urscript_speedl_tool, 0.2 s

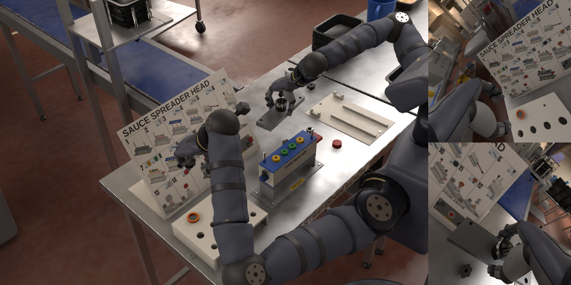R 134 934 1214, 0 100 0, -77 0 64, 50, tips 15 15 124, 23 79 125, 6 79 125, -10 41 57, -22 41 52. L -112 821 846, 0 100 0, 79 0 -61, 44, tips 15 -17 125, 24 -76 126, 7 -76 125, -10 -40 66, -22 -39 60. Base. Camera 1070, -6 66 75, 100 9 0

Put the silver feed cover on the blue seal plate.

speedl(in_tool([0.165, -0.140, -0.096, -0.01, 0.00, 0.12]), a=5) # right
rq_move(162) # right
set_thumb([0.000, 0.000, 0.000]) # right
set_index([0.000, 0.000, 0.000]) # right
set_middle([0.000, 0.000, 0.000]) # right
set_ring([0.001, 0.012, -0.006]) # right
set_little([-0.003, 0.009, -0.008]) # right
speedl(in_tool([0.000, 0.000, 0.000, 0.00, 0.00, 0.00]), a=5) # left
rq_move(136) # left
set_thumb([0.000, 0.000, 0.000]) # left
set_index([0.000, 0.000, 0.000]) # left
set_middle([0.000, 0.000, 0.000]) # left
set_ring([0.000, 0.000, 0.000]) # left
set_little([0.000, 0.000, 0.000]) # left
set_base([0.000, 0.000, 0.00])
